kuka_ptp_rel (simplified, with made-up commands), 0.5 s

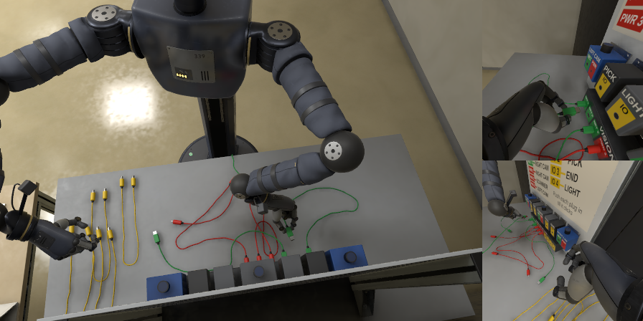R joints 95 48 -104 73 140 -63 -34, 571 -204 296, -38 28 -88, 60 80 0, 14, tips 17 26 106, 18 68 107, 6 43 74, -10 40 66, -22 40 59. L joints 92 32 -138 112 -122 97 44, 461 330 133, 58 31 -76, 48 -88 1, 4, tips 16 -32 124, 16 -58 126, 7 -45 63, -10 -43 56, -22 -41 51. Torso joints 853. Base. Camera 681 199 1108, -41 -4 -91, -12 99 1

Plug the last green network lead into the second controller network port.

R: PTP_REL {A1 -0.11, A2 0.00, A3 0.01, A4 -0.29, A5 0.15, A6 -0.16, A7 -0.29}
R: GRIP(14.8)
L: PTP_REL {A1 -11.98, A2 3.65, A3 -0.40, A4 -8.98, A5 -22.82, A6 -4.57, A7 -3.03}
L: GRIP(0.0)
